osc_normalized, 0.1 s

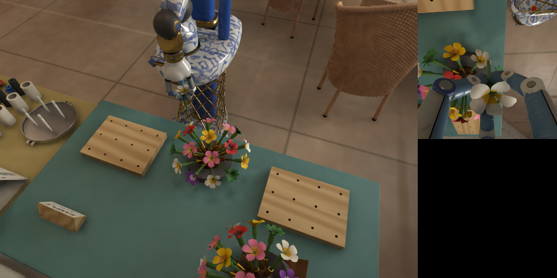R 391 157 228, 3 10 -99, -83 56 3, 7, tips 0 -9 145, 12 6 146, -12 6 146. Base. Camera 967 478 867, -55 -22 -81, -35 94 -1

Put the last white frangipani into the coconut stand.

[-0.053, 0.070, -0.002, 0.061, 0.036, 0.076, 1.00, 0.000, 0.000, 0.000, 0.000, 0.000, 0.000, 0.000, 0.000, 0.000, 0.000, 0.000, 0.000]
